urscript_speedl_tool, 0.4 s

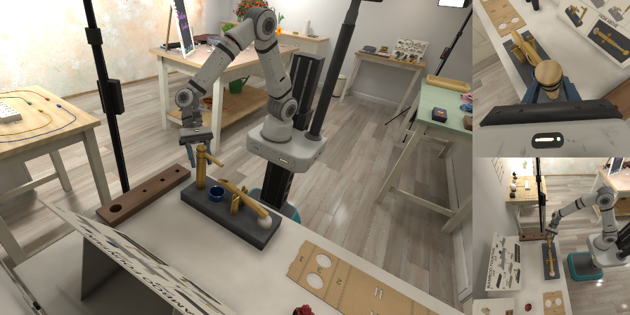R -68 497 678, 31 70 -64, -90 0 -43, 46. Base. Camera 647, 6 56 82, 99 -10 0

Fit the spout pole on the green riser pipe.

speedl(in_tool([0.007, 0.000, -0.158, 0.00, 0.00, 0.00]), a=5)
rq_move(93)
set_base([0.000, 0.000, 0.000])
